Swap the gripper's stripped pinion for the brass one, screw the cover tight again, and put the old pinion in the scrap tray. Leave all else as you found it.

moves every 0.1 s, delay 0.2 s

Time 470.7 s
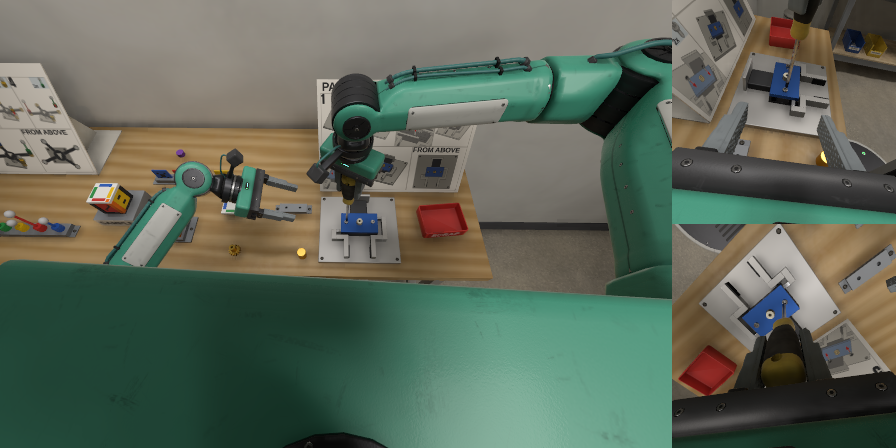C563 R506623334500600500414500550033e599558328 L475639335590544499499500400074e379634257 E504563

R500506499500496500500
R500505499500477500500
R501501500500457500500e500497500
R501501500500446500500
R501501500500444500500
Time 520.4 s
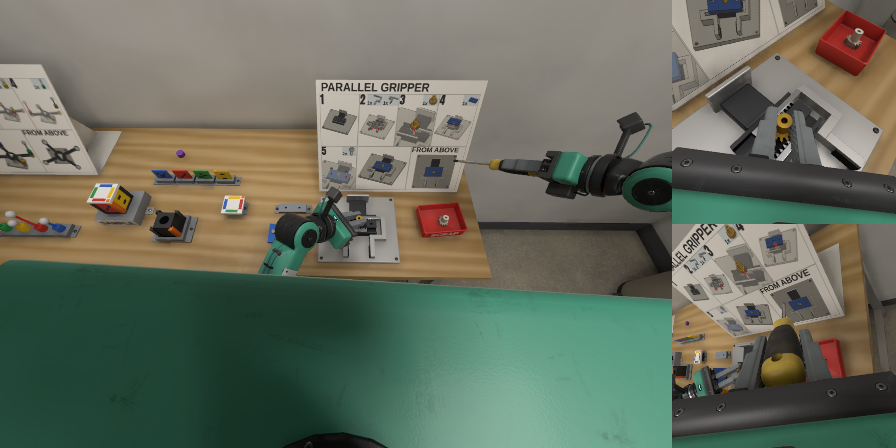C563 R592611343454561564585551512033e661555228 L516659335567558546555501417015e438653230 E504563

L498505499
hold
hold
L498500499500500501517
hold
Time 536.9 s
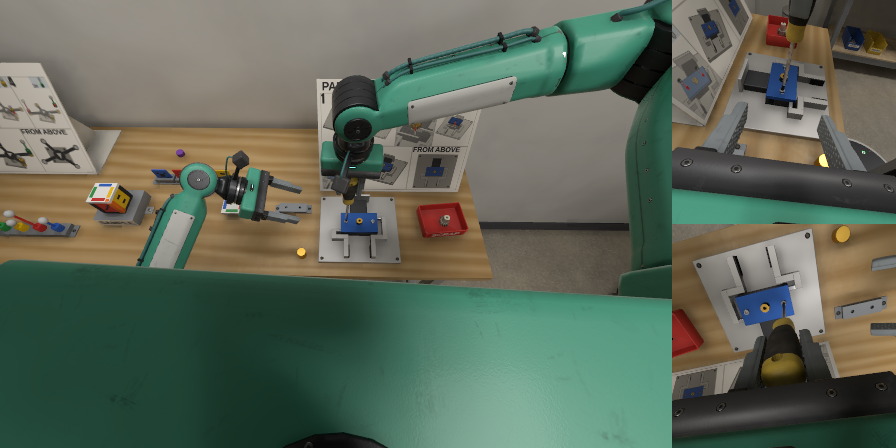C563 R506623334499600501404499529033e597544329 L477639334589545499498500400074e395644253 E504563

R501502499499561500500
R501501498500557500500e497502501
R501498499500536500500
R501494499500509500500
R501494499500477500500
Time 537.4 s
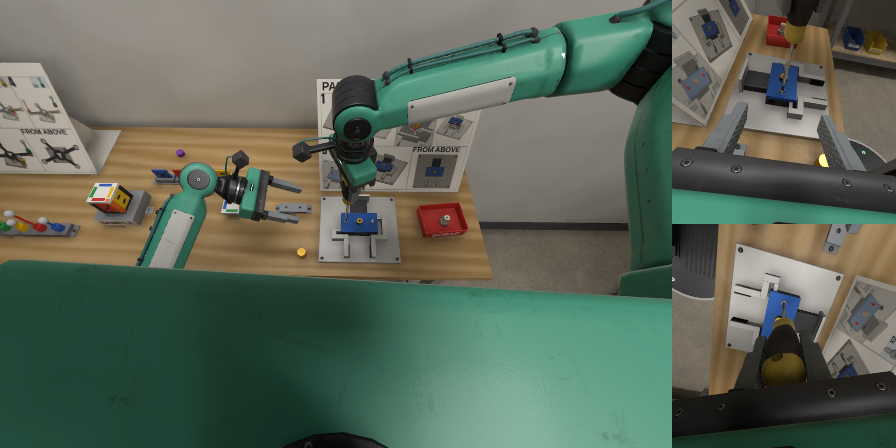C563 R506624334499600500468499595033e596544329 L477640334589545499498500400074e395644253 E504563

R500495498500453500500e498498500
R500498498500441500500e499499500
R500499499500439500500
R501499499500439500500
R501499499500438500500e501499500
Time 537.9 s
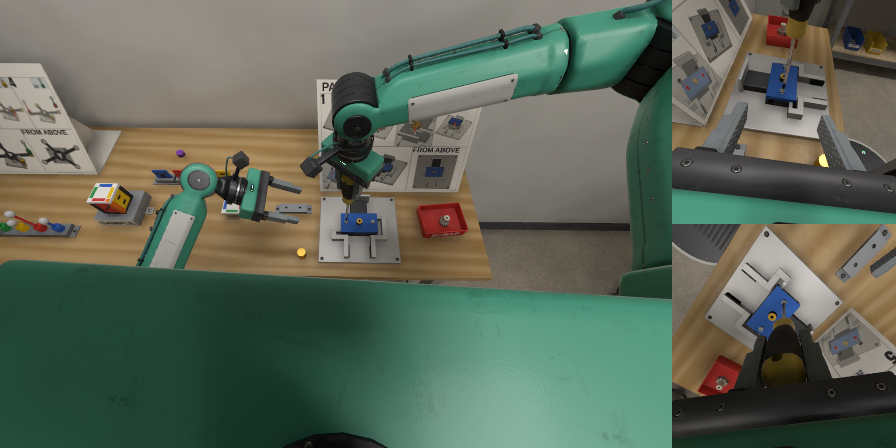C563 R506622334499600500411499546033e597543328 L477639334589545499498500400074e395644253 E504563

R501499498500438500500
R501499498500438500500
R501499499500439500500e501502500
R501499499500439500500
R501499499500439500500
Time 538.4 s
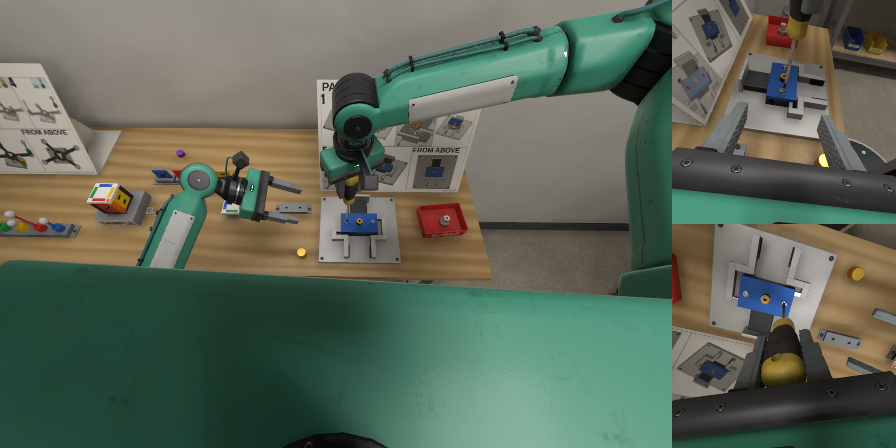C563 R507622334499600500420499440033e597544328 L477639334589545499498500400074e395644253 E504563

R501499499500438500500e500500500
R501499499501438500500
R500499499501439500500
R500499499500438500500e501499500
R501499500500438500500
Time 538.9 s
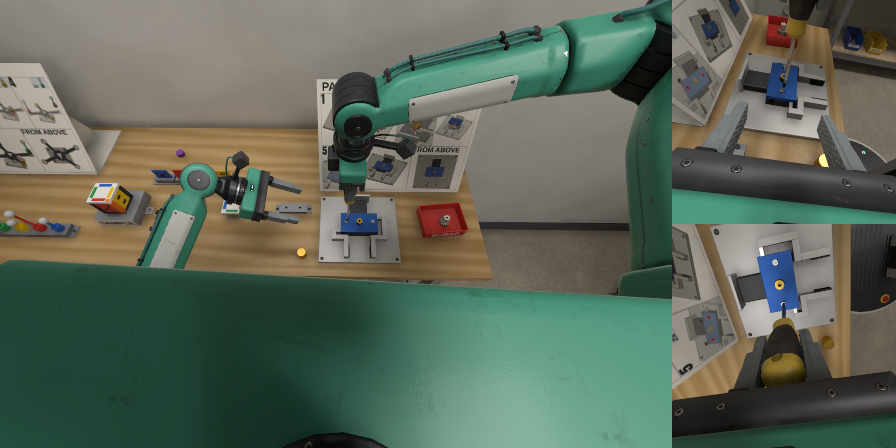C563 R507622334500600500519500402033e597544328 L477639334589545499498500400074e395644253 E504563

R501499500500439500500
R501499499500439500500e502501500
R500499499500438501500
R500499499500438501500e500500500
R500499499500438500500
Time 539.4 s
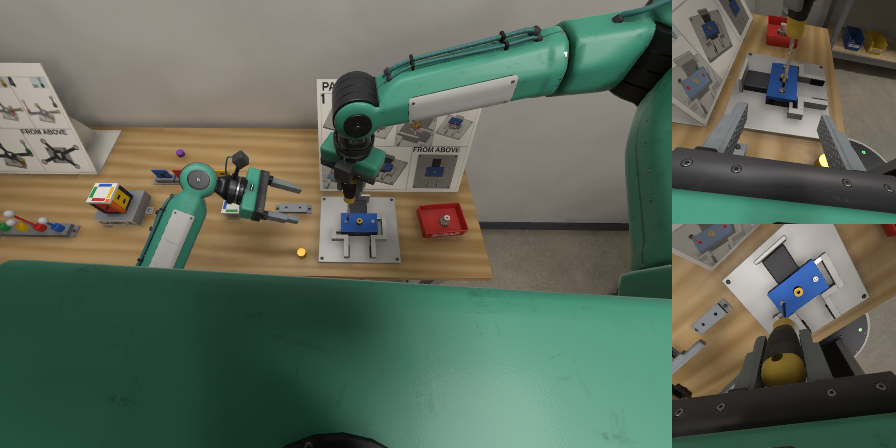C563 R507622334499600500597501475033e597544328 L477639334589545499498500400074e395644253 E504563

R500499499500442500500
R500499499500464500500
R501499499500487500500
hold
hold
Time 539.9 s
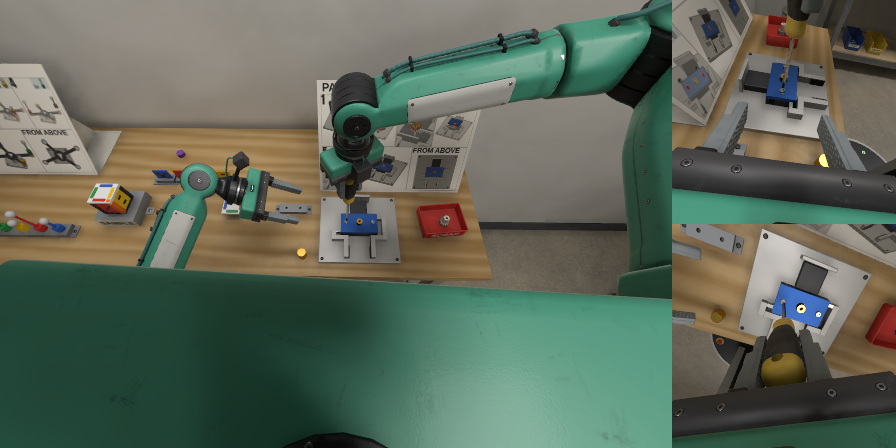C563 R506622334500600500587500550033e597545328 L477640334589545499498500400074e395644253 E504563

R500503499
R500507499500504500500
R500505499501524500500e498501501
R501502499500547500500e500499500
R501502499500559500500
R501502499500562500500
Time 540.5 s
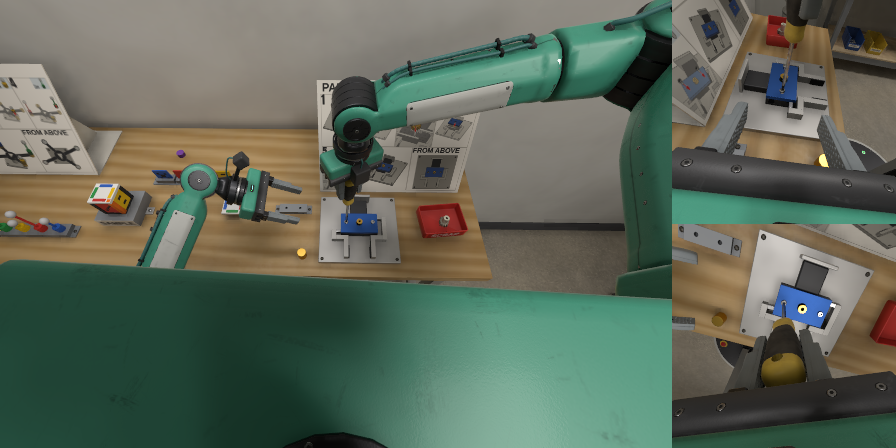C563 R506624334499600500596501529033e597546329 L477640334589545499498500400074e395644253 E504563

R501502499500562499500e498501501
R502502498500562499500
R502502498500562499500
R502502498500563499500e500501500
R501502499499563499500
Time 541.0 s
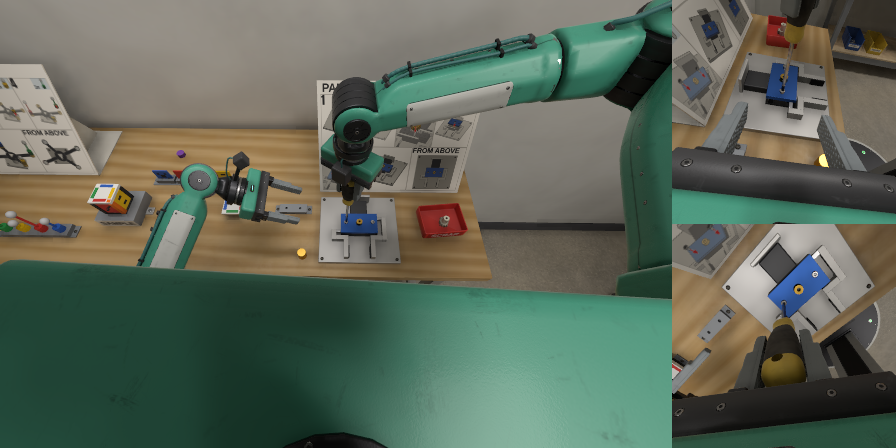C563 R506624334499600500568501427033e597547329 L477640334589545499498500400074e395644253 E504563

R501502498499562499500
R501502498500562499500e499502501
R501502498500562500500
R501502498499562500500e500501500
R501502498499562500500 Le502500501
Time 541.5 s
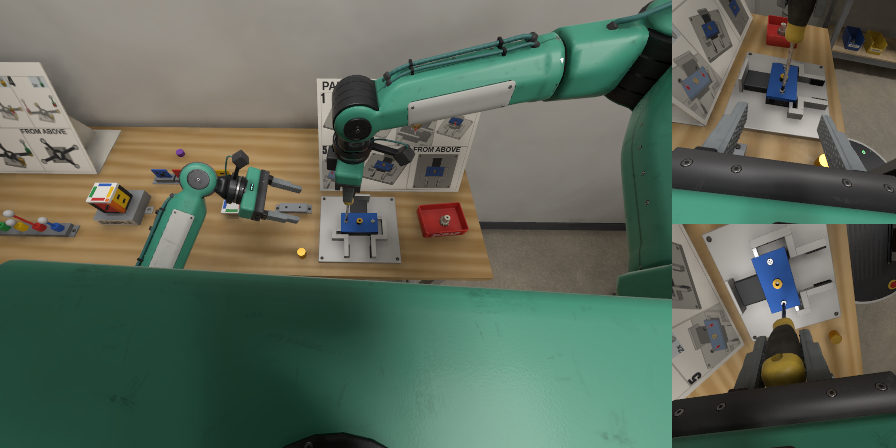C563 R506623334499600501463500407033e597546329 L477639334589545499498500400074e395644253 E504563

R501502498499562500500
R501502498499562500500
R501502498499562500500
R500502498499562500500e498504501
R500502499499562500500
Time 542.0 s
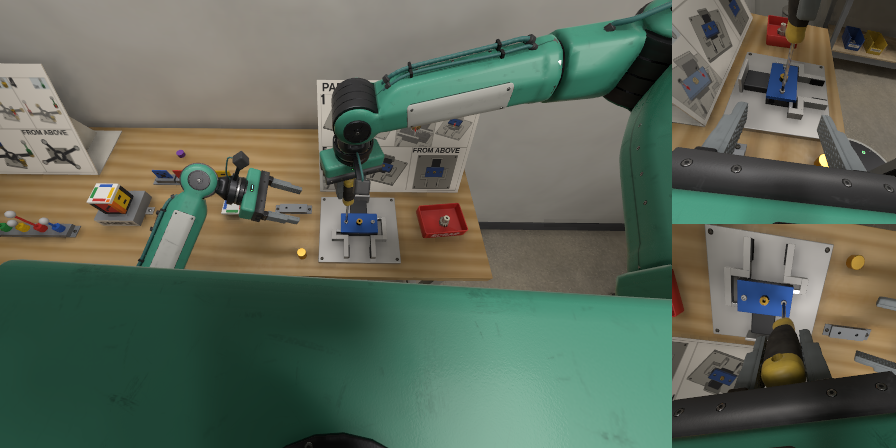C563 R506624334499600501400499492033e597547329 L477640334589545499498500400074e396644253 E504563

R501502499499562500500e501502500
R501502499499562501500
R501501498500559501500e502503499
R500498498500537500500
R500495498500510500500
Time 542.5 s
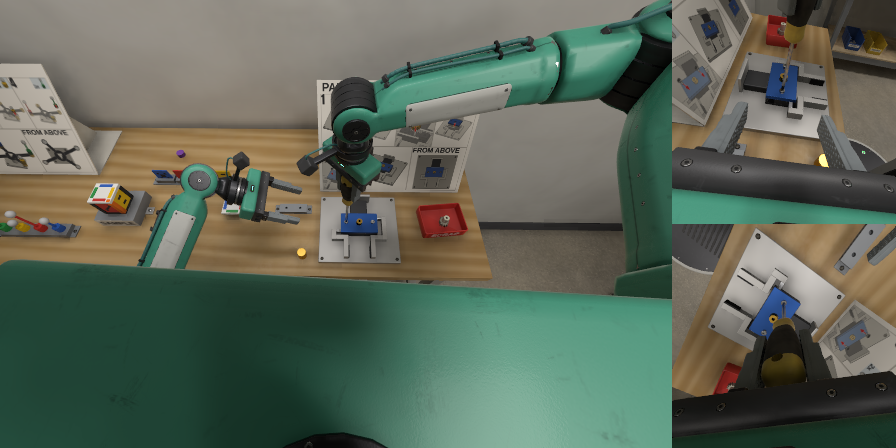C563 R506624334499600500449500586033e597548329 L477639334589545499498500400074e396644253 E504563

R500494499500478500500
R501496499500453500500e500498500
R501498498500441500500e500498500
R501499498500439500500
R501499499500439500500
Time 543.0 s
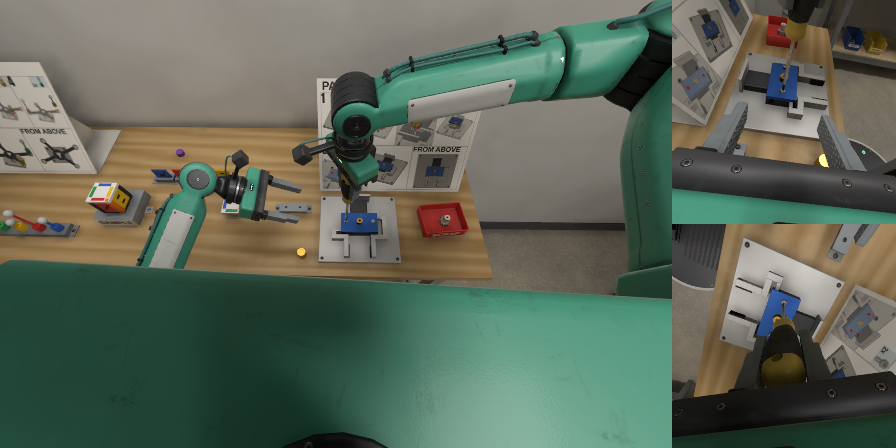C563 R506622334499600500431499572033e597547329 L477639334589545499498500400074e396644253 E504563

R501499499500438500500e499499500
R501499499500438500500
R500499498500438500500
R501499499500439500500e500500500
R501499499500439500500
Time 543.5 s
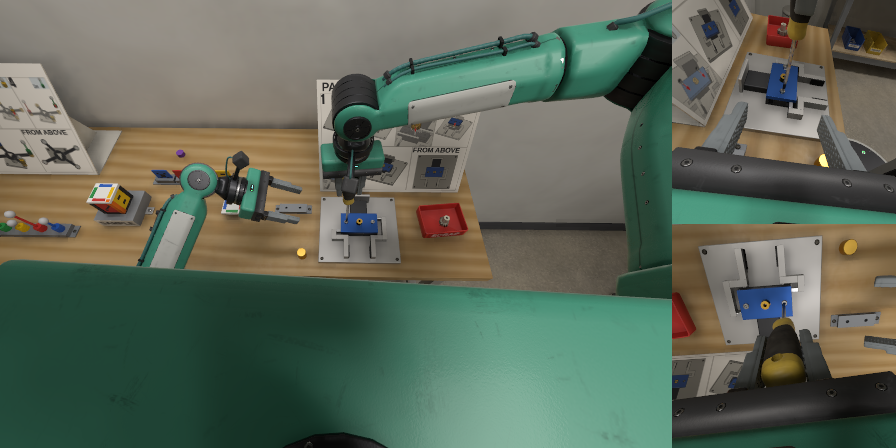C563 R506622333499600500405499469033e597547328 L477639334589545499498500400074e396644253 E504563

R501499499500438500500
R501499499500438500500e500499500
R501499500501438500500
R501499499501438500500
R501499499500439500500e500501500
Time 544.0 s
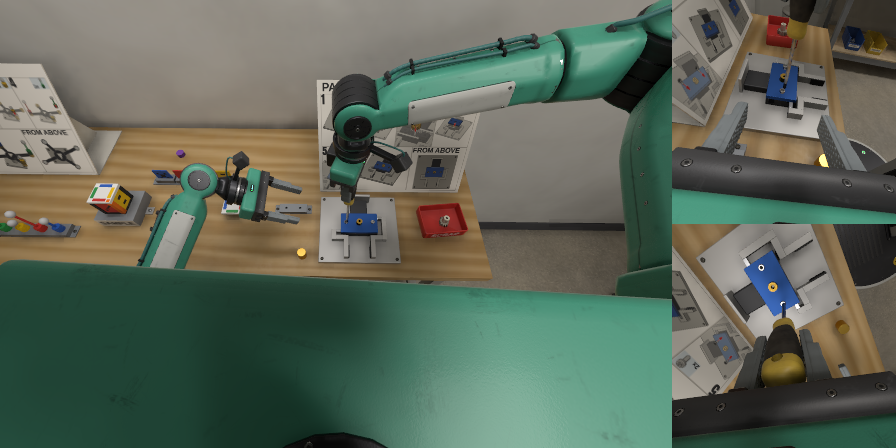C563 R506622334499600500486500401033e597546328 L477639334589545499498500400074e396644253 E504563

R500499499500439500500
R500499500500438500500e500497500
R500499499500438500500
R500499499500439500500
R501499499500438500500e501499500
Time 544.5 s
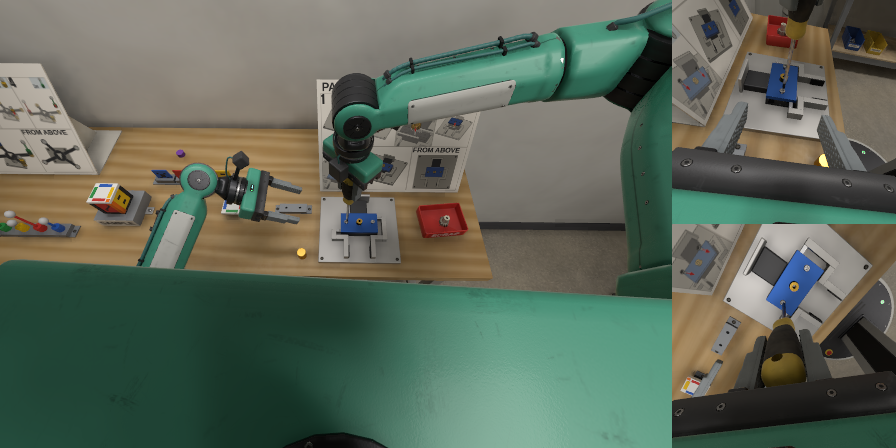C563 R506622334500600500583500445033e597545328 L477639334589545499498500400074e395644253 E504563

R501499499500438501500
R500499499500442501500
R500500499500464500500
R500499500501486500500
hold
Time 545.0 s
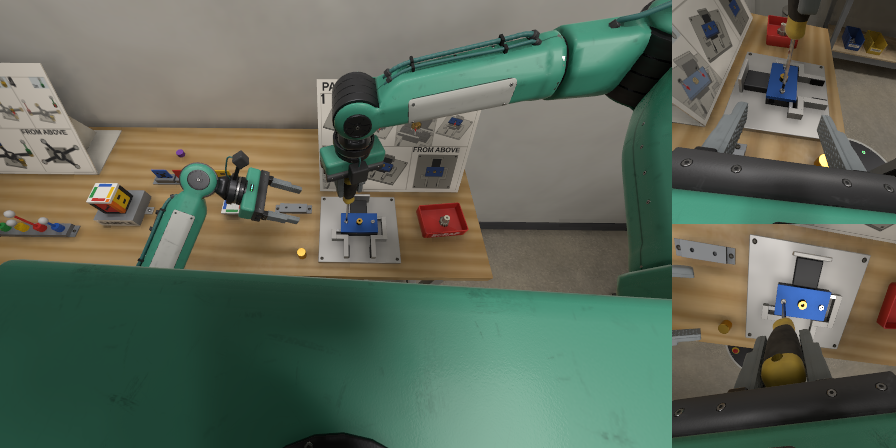C563 R506622334499600500589501546033e597546329 L477639334589545499498500400074e395644253 E504563

R501499499500500500500
hold
hold
R501502498
R500505498500504500500
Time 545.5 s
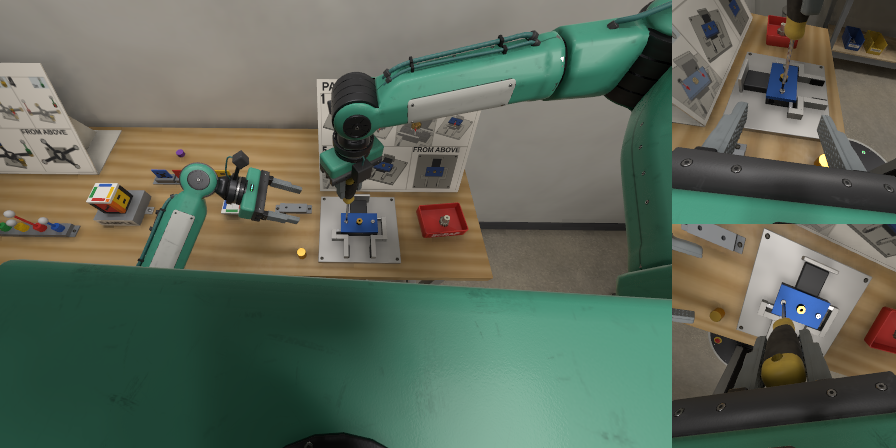C563 R506622334499600500586500551033e597546328 L477639334589545499498500400074e395644253 E504563

R500505499500525500500e498501501
R501502499500547500500e500500500
R502502499500559500500
R502502499500562500500
R501502499500562500500e501502500
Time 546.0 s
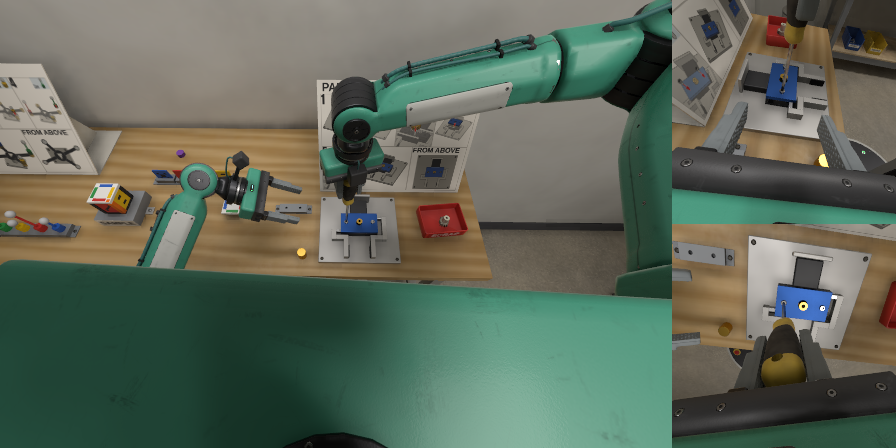C563 R506623334499600500600501508033e597547329 L477639334589545499498500400074e396644253 E504563

R501502498500562499500 Le501497501
R501502498500562499500
R501502498500562499500
R501502499500563500500e501504500
R501502499499562500500
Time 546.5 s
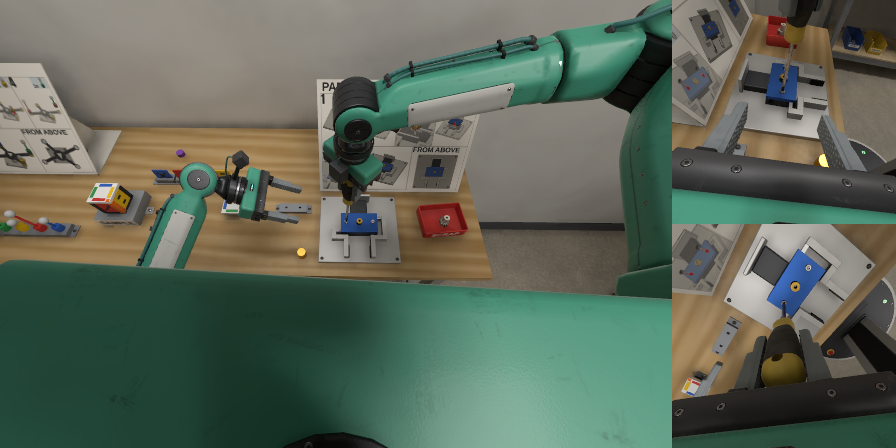C563 R506624334499600500550501414033e598548329 L477639334589545499498500400074e396644253 E504563

R501502499499562500500
R501502498500562499500e499502501
R501502498500563499500
R501502498500562500500e500502500
R501502498499562500500 Le501501502
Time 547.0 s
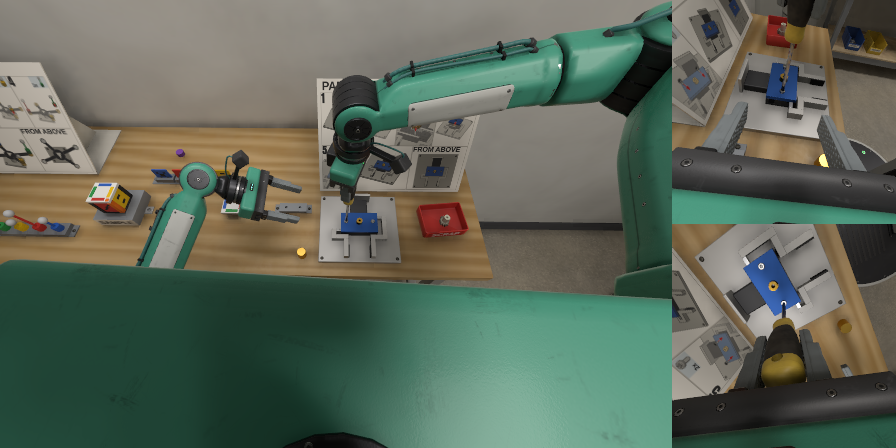C563 R506624334499600501444500417033e598549329 L477639334589545499498500400074e396644253 E504563

R501502499499561500500
R500502498499561500500
R500502498499562500500
R501502499499562500500e500506500
R501502499499562500500
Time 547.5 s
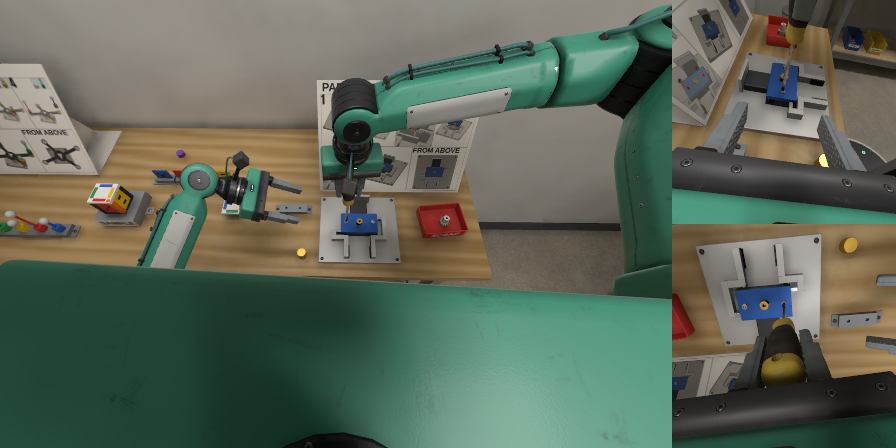C563 R506624334499600501401499515033e597550329 L477640334589545499498500400074e396644253 E504563

R501502498500562500500e501503500
R501501498500557500500
R501498499500537500500
R501494499499510500500
R500494499500478500500e500495500
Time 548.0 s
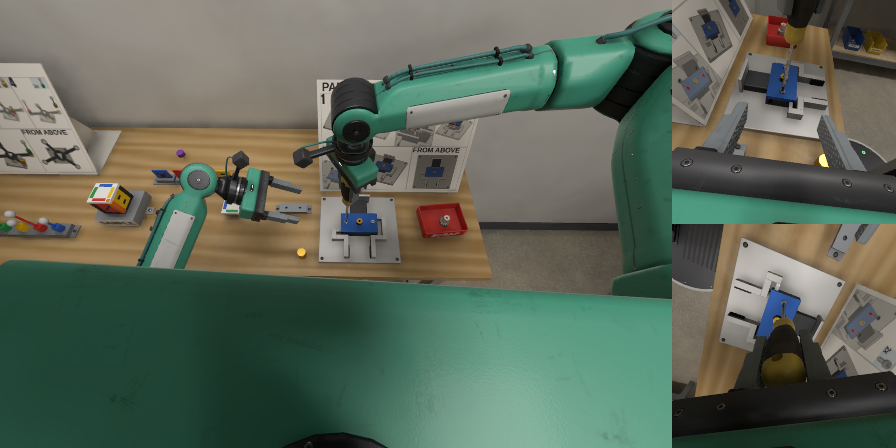C563 R506624334500600500465499594033e598552329 L477639334589545499498500400074e396644253 E504563

R500496498500453500500e500495500
R500499498500440500500e499497500 Le501500502
R500499499500439500500
R501499499500438500500
R501499498500438500500e500498500
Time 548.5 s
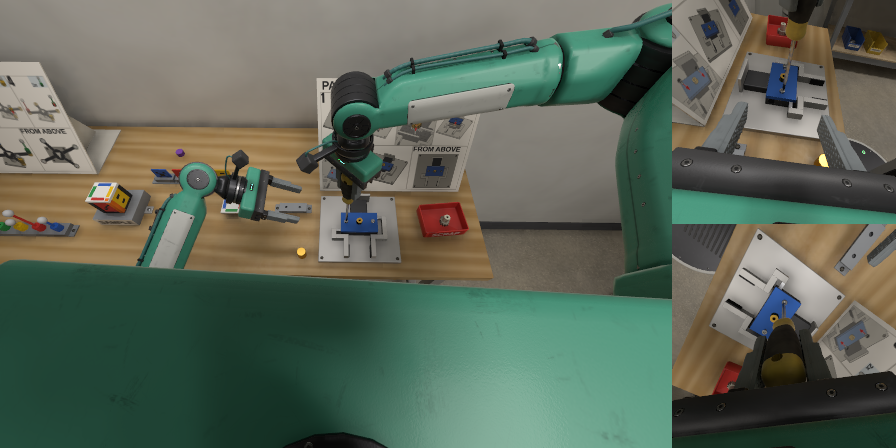C563 R506622334499600500416500555033e598549328 L477639334589545499498500400074e396644253 E504563

R501498499500439500500
R501499499500439500500
R501500499500439500500e500498500
R501499499500438500500
R501498499500438500500
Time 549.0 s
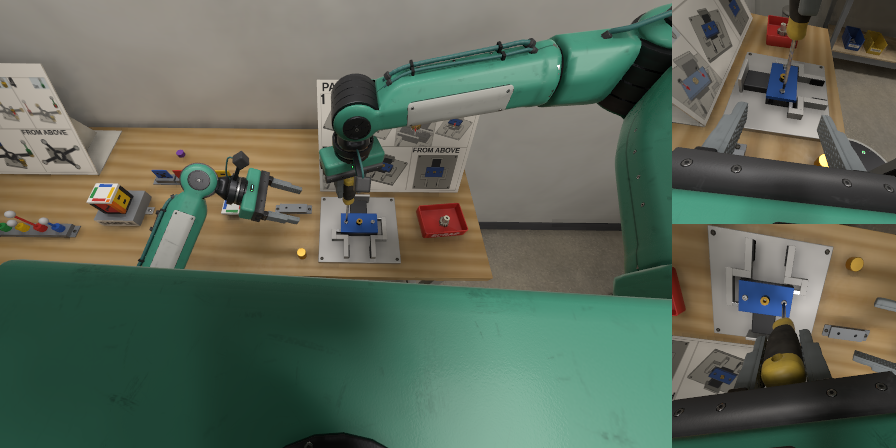C563 R506623334499600500414499449033e598549328 L477639334589545499498500400074e396644253 E504563

R501499498500438500500
R501499499500438500500e500498500
R501499499501438500500
R500499499501439500500
R500499499500439500500e501499500
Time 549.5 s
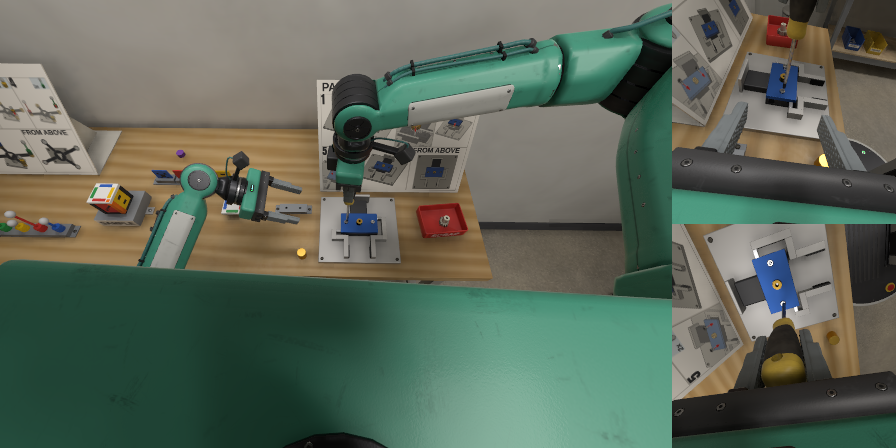C563 R506622334500600500509500400033e598548328 L477639334589545499498500400074e396644253 E504563

R501499499500438500500
R501499500500439500500e500498500
R500499499500438500500
R500499499500438500500
R500500499500439500500e501499500
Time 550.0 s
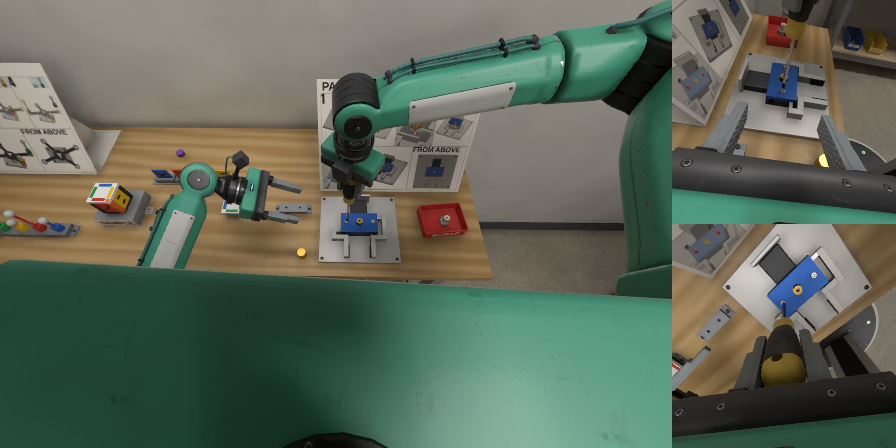C563 R507623334500600500594500465033e597548328 L477639334589545499498500400074e396644253 E504563

R500499500500443500500
R500499499500463500500
hold
R501499499500498501500
hold
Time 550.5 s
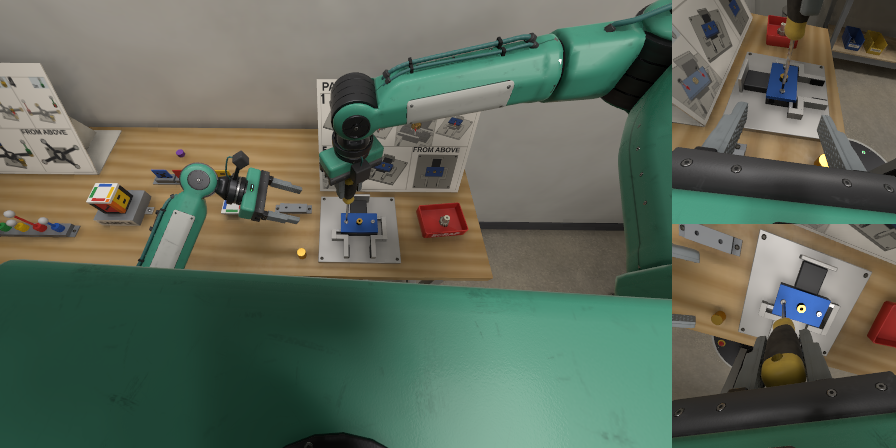C563 R506622334500600500586500550033e597547329 L477639334589545499498500400074e396644253 E504563

hold
R501503499
R500506499500504500500
R500505499500525500500
R501502499500547500500e500501500
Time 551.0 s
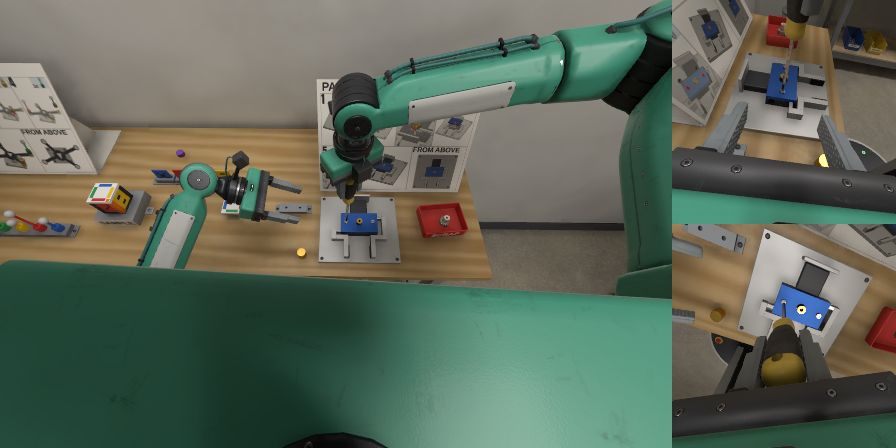C563 R506623334499600500587501550033e598548328 L477639334589545499498500400074e396644253 E504563

R501502499500559500500
R501502498500562500500
R501502498500562500500e500503500
R501502499500562500500
R501502499500562500500
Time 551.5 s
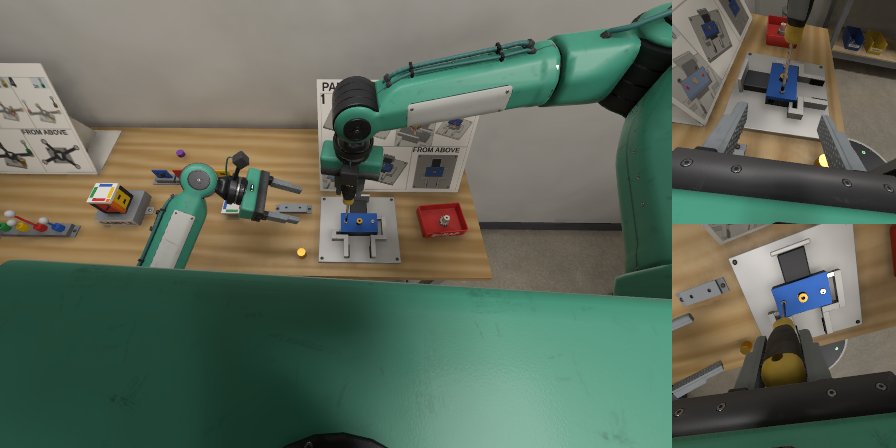C563 R506624334499600500593501464033e598549329 L477639334589545499498500400074e396644253 E504563

R501502499500562500500e500504500
R501502499499563500500
R501502498499562500500e500504500
R501502498500562500500
R501502498499562500500e500503500
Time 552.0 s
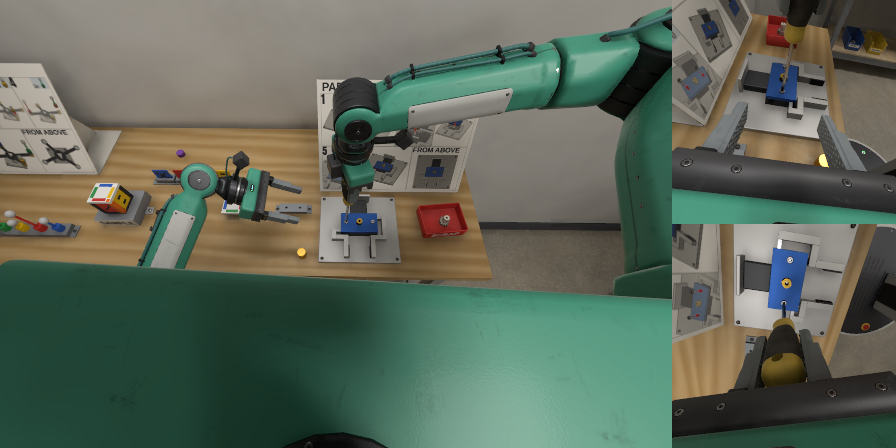C563 R506624334499600500508500400033e598551328 L477639334589545499498500400074e396644253 E504563

R501502499499562500500
R500502498499562500500
R500502498499562500500e499506501
R501502498499562500500
R501502499499562500500e501505500
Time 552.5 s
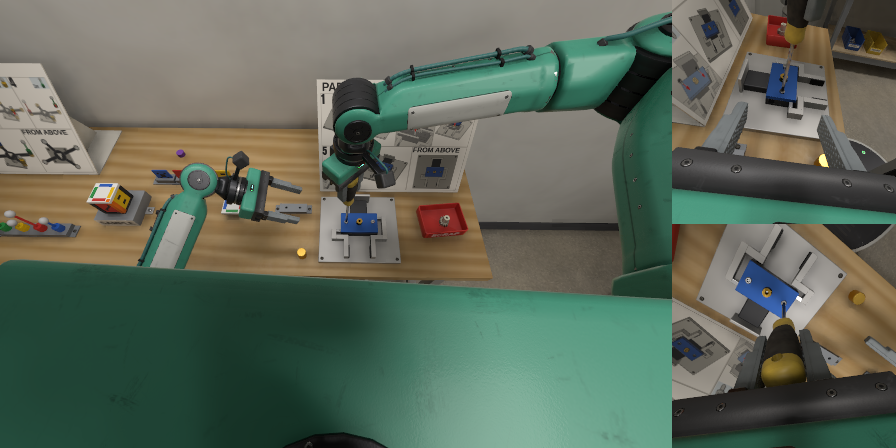C563 R506624334499600501414500450033e598552329 L477639334589545499498500400074e396644253 E504563

R501502499499562500500
R500502499499563500500e500503501
R500502498500563500500
R500502498500562500500
R501501499500558501500e503505499
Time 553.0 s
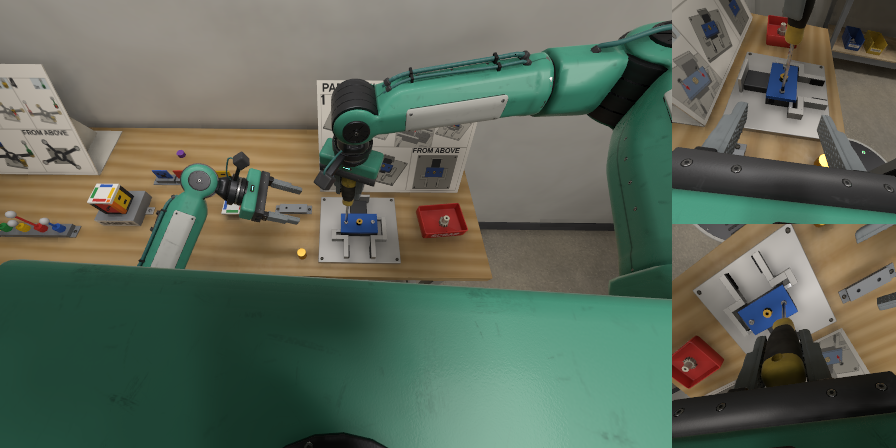C563 R506624334499600500417500556033e598553329 L477639334589545499498500400074e396644253 E504563

R501498499499537501500
R501494499500511501500
R500494498500478500500
R500496498500453500500
R500499498500441500500e500498500
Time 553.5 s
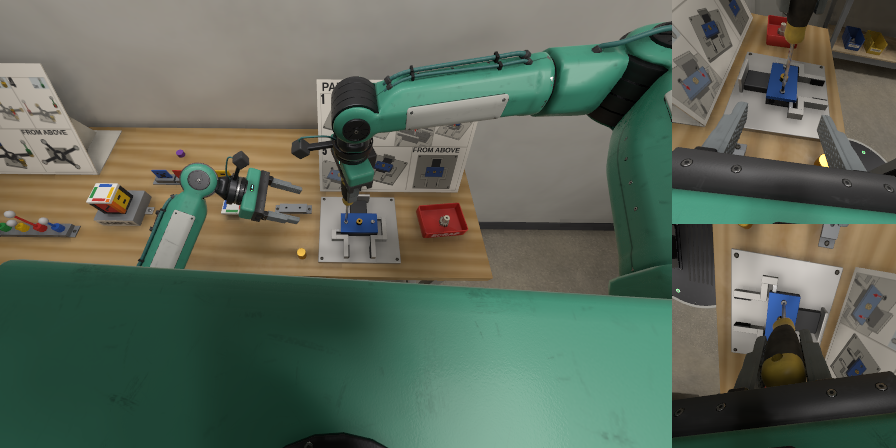C563 R506623334499600500464499593033e598554328 L477639334589545499498500400074e396644253 E504563

R501499499500439500500
R501499499500439500500e501496500
R501499499500438500500
R501499499500439500500
R501499499500438500500e501496500
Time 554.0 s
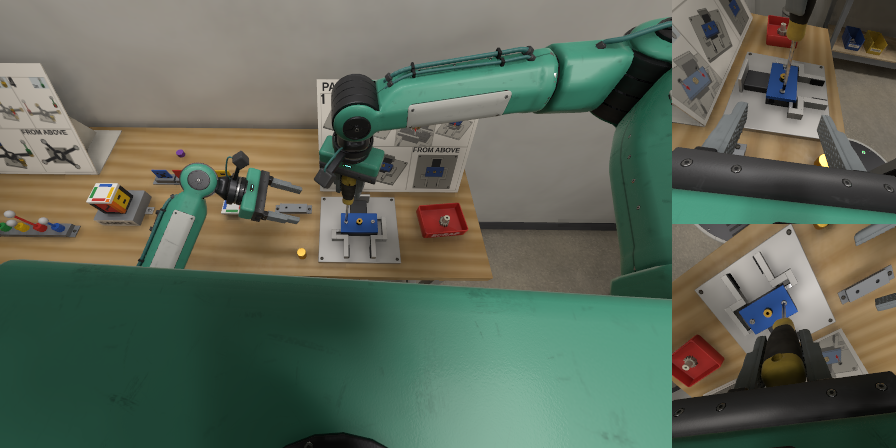C563 R506623334499600500401499514033e598552328 L477639334589545499498500400074e396644253 E504563

R501499499501438500500
R501499499501439500500
R501499498500439500500
R501499499500439500500e500497500
R501499499500438500500
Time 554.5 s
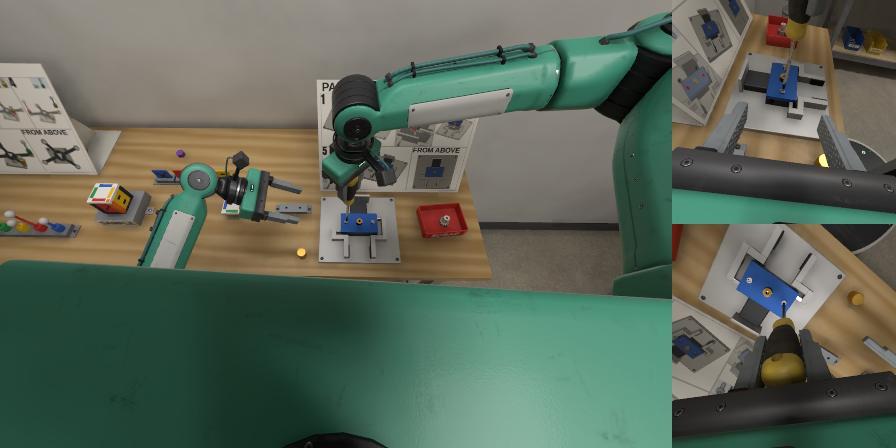C563 R506623334499600500445500417033e598551328 L477639334589545499498500400074e396644253 E504563

R501499499500438500500
R500499499501439500500e501499500
R500499500501438500500
R500499500500438500500e500497500
R501499499500439500500 Le500499502
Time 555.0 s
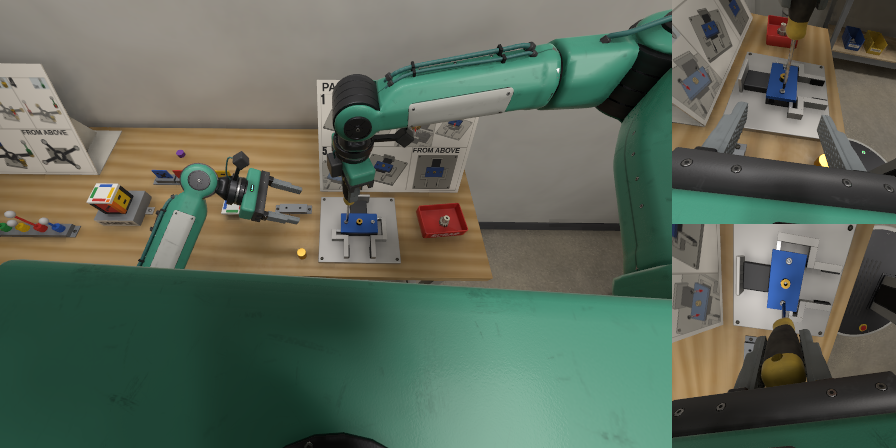C563 R506623334499600500551501414033e598550328 L477639334589545499498500400074e396644253 E504563

R501499499500439500500
R500498499500438500500
R500500499500438500500
R500499499500442501500e499499500
R501499499500463501500
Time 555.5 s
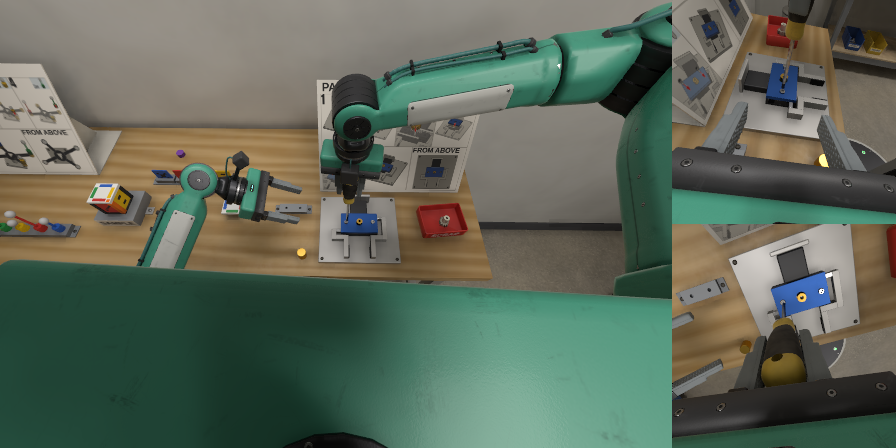C563 R506623334500600500600500509033e598549329 L477639334589545499498500400074e396644253 E504563

R501499499
R501499499500498500500
R500499499
R500499499
hold
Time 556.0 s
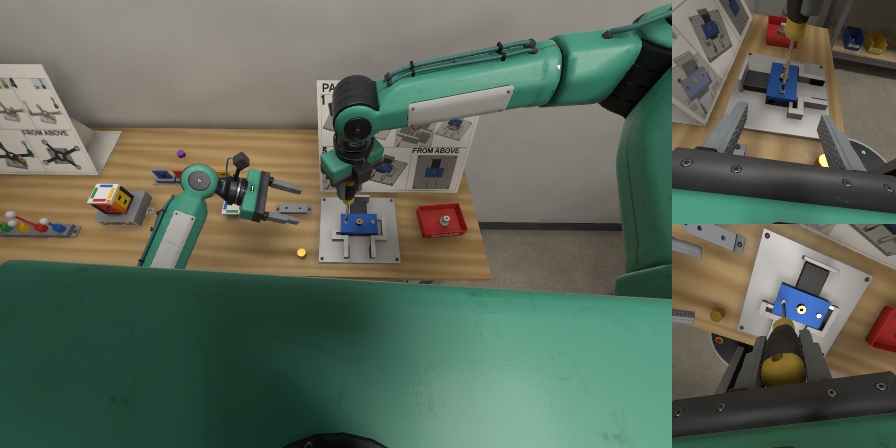C563 R506623334499600500586501550033e598549328 L477640334589545499498500400074e396644252 E504563

hold
R501503498
R501506498501504500500
R500505499501524500500
R501503499500547500500
R501502499500559500500e500504500
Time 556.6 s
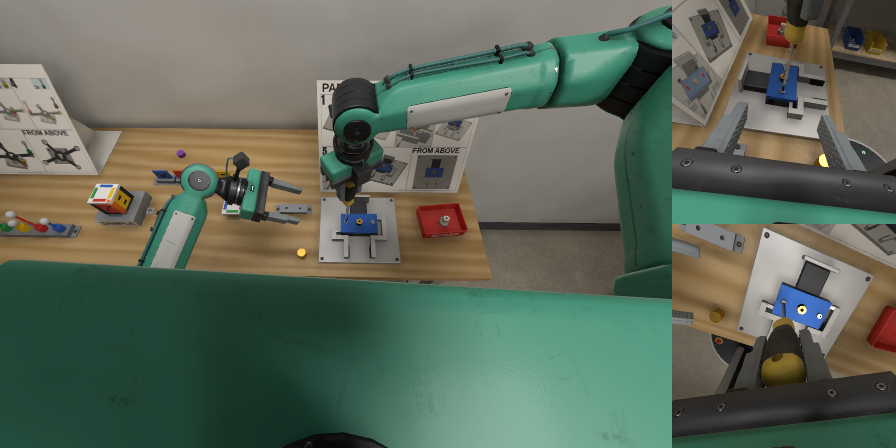C563 R506625334499600500589501545033e598550329 L477640334589545499498500400074e396644253 E504563

R501502499500562500500
R501502499500562500500e500503500
R501502499500562500500
R502502499500562500500e499503500
R501502498499562500500
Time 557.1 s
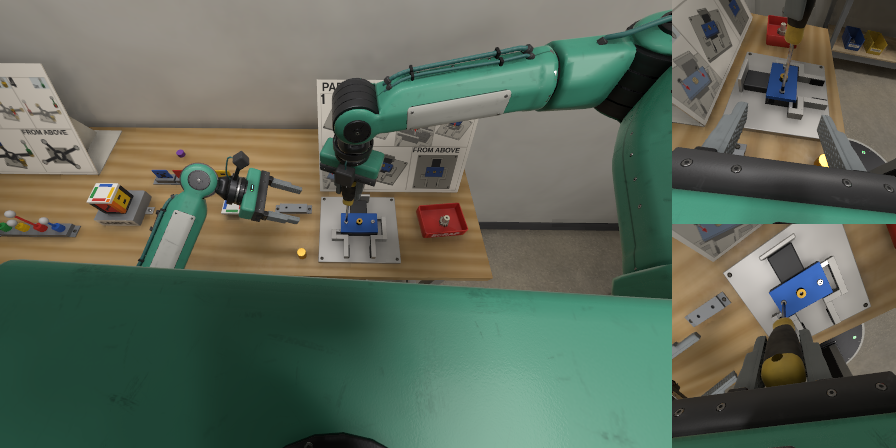C563 R506624334499600500583501444033e598551329 L477639334589545499498500400074e396644253 E504563

R501502498499562499500
R501502498499563499500e499506501
R501502498499562500500
R501502498499562500500e500503501
R501502498499562500500
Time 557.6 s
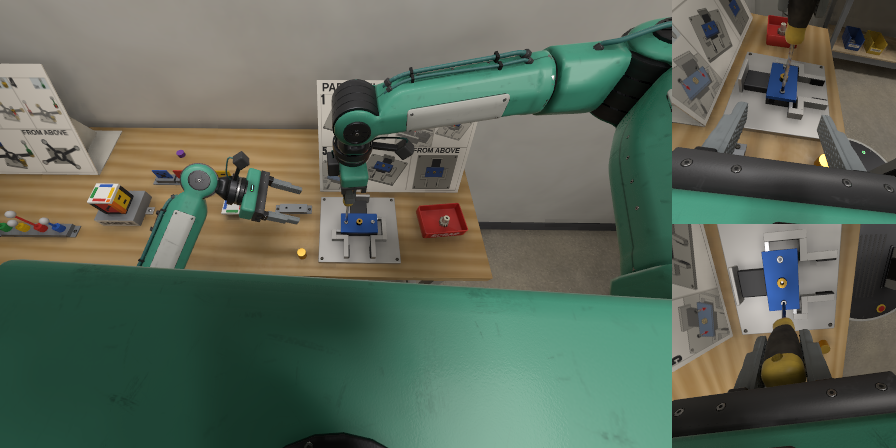C563 R506624334499600501485500401033e599553328 L477640334589545499498500400074e396644253 E504563

R501502498499563500500
R501502498499563500500e499507500
R501502498499562500500
R501502498499562500500e500506500
R501502498499562500500
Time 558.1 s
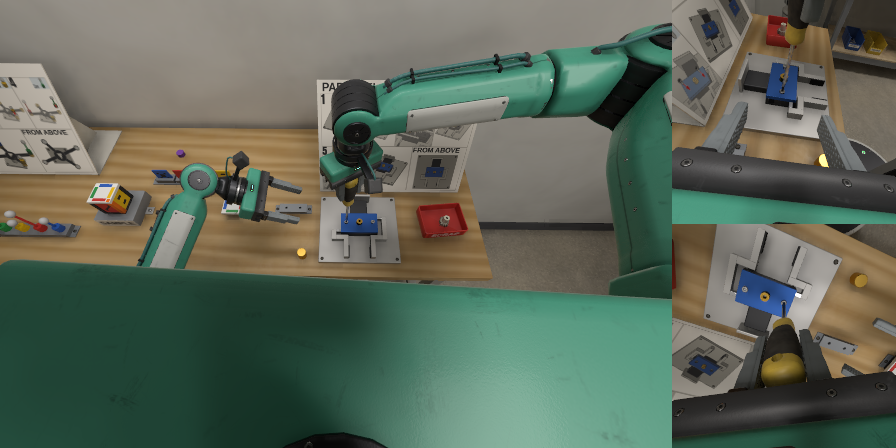C563 R506624334499600501404500471033e598555328 L477639334589545499498500400074e396644253 E504563

R501502498499562501500e502506499
R501502499499562501500
R500502499499562501500e501508499
R500502499499558500500 Le501504503
R500498499499537500500e501503500
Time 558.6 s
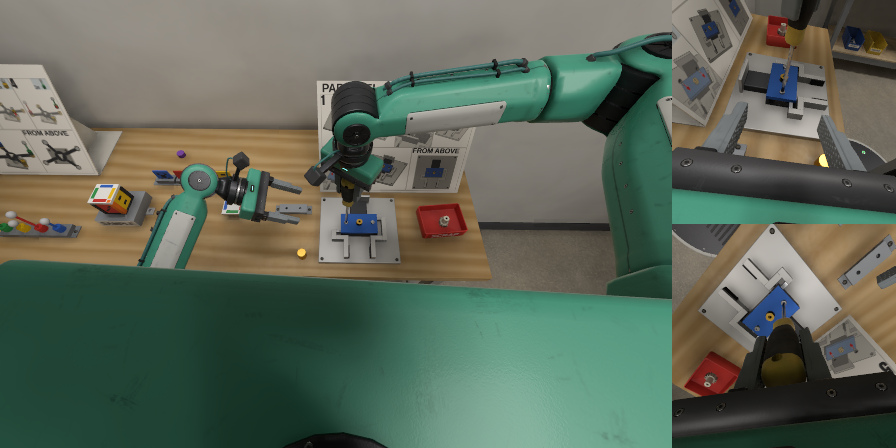C563 R506625334499600501432499573033e599558328 L477640334589545499498501400074e396644252 E504563

R501495498500511501500
R501494498500480501500
R501497498500456500500
R500498499500445500500e498494501
R500499499500443500500 Le500500502
